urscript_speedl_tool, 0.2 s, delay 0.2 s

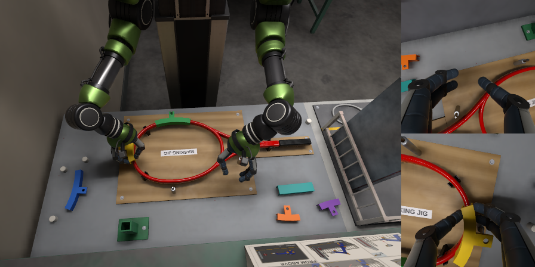R -226 749 296, 3 98 -22, -95 -4 -32, 16, tips 0 -15 146, 12 16 147, -12 19 146. L 119 683 217, -13 88 -45, -96 0 27, 34, tips 0 26 146, 12 -25 147, -12 -25 147. Base. Camera 825, 2 89 46, 100 -2 0

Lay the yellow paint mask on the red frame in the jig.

speedl(in_tool([-0.009, -0.003, 0.054, 0.00, 0.00, 0.00]), a=5) # right
rq_move(254) # right
set_thumb([0.000, 0.000, 0.000]) # right
set_index([0.000, 0.000, 0.000]) # right
set_middle([0.000, 0.000, 0.000]) # right
speedl(in_tool([0.000, 0.000, 0.000, 0.00, 0.00, 0.00]), a=5) # left
rq_move(186) # left
set_thumb([0.000, 0.000, 0.000]) # left
set_index([0.000, 0.000, 0.000]) # left
set_middle([0.000, 0.000, 0.000]) # left
set_base([0.000, 0.000, 0.00])
